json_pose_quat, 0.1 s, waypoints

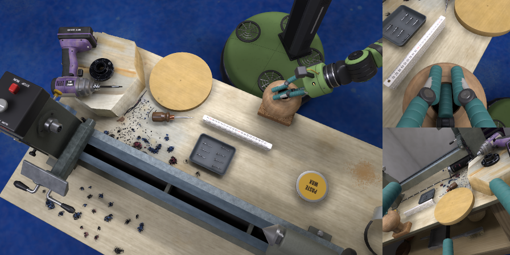R 455 -24 1123, 62 78 -7, 78 -63 -1, 102. L 329 495 1012, 78 -21 -59, 6 -91 40, 14. Camera 637 826 1991, -4 -31 -95, -95 32 -6
{"right": {"position": [0.455, -0.024, 1.123], "rotation": [0.299, -0.661, -0.312, -0.613], "gripper": 0.102}, "left": {"position": [0.329, 0.495, 1.012], "rotation": [0.173, 0.884, 0.116, 0.418], "gripper": 0.014}}

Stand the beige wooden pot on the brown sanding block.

{"left": {"position": [0.328, 0.496, 1.005], "rotation": [0.174, 0.885, 0.117, 0.417], "gripper": 0.000}}
